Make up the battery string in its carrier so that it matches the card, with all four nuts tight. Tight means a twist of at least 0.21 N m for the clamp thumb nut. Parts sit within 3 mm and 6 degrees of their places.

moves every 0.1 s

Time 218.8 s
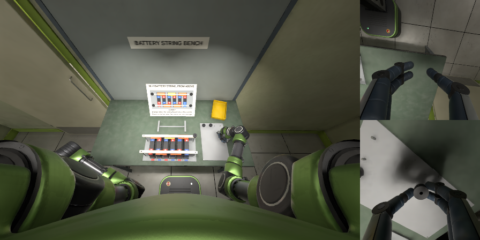C560 R587733339500600500569500428020t500481645i512519647m488518647e560659252 L355699288500600500400501497026t500522645i512479647m488479647e445659246 E500560

R501487499
hold
hold
hold
R494492497500497500500
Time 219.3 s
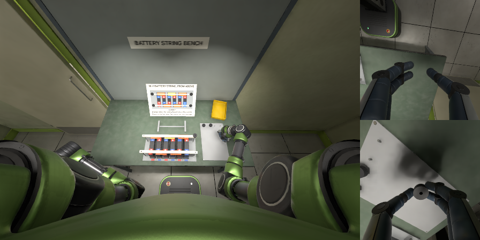C560 R587730339500600500569500428020t500481645i512518646m488518647e559659251 L355699288501600500400501497026t500522645i512479647m488479647e445659246 E500560

R485483494500494500500
R468473489500487499500
R453467484499481499500
R442463478499475499500
R438462474499472500500
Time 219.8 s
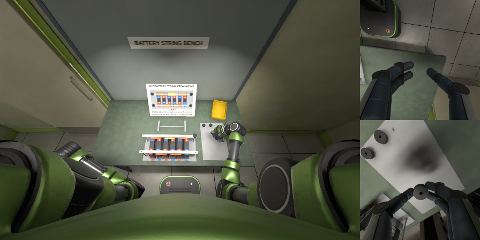C560 R569717333502600500585498448020t500481645i512518646m488518647e556659244 L355699288500600500400500497026t500522645i512479647m488479647e445659246 E500560

R436462470499470500500
R437463467499469500500
R438465462499468500500
R440467458499468500500
R445470456500468500500
